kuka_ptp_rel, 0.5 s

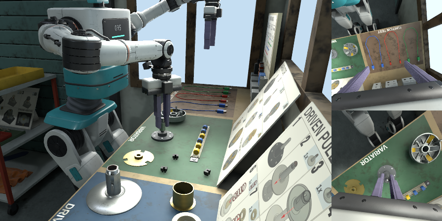R joints 86 42 -93 118 -96 87 -64, 387 -149 852, 1 -1 -100, 65 76 0, 20. L joints 128 51 -109 91 -66 101 -141, 460 300 1081, 0 0 -100, 0 100 0, 128. Torso joints 325. Base. Camera 680 -951 1217, -31 89 -35, 94 33 0

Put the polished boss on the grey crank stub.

R: PTP_REL {A1 -0.66, A2 -0.08, A3 -0.41, A4 -0.44, A5 -0.57, A6 -0.49, A7 -0.54}
R: GRIP(0.0)
